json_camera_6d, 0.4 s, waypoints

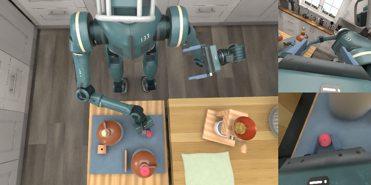R 58 254 1052, 33 71 63, -87 49 -9, 40. L 210 -120 727, -98 20 2, -20 -98 3, 110. Base. Camera 1111, 0 -21 -98
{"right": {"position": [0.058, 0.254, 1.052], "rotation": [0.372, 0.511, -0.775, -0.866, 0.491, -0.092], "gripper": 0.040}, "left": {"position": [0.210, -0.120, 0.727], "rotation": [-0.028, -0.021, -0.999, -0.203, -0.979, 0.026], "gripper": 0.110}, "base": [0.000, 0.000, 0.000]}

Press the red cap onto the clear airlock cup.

{"right": {"position": [0.042, 0.238, 0.983], "rotation": [0.378, 0.510, -0.773, -0.866, 0.490, -0.100], "gripper": 0.001}, "left": {"position": [0.210, -0.120, 0.727], "rotation": [-0.028, -0.021, -0.999, -0.203, -0.979, 0.026], "gripper": 0.110}, "base": [0.000, 0.000, 0.000]}
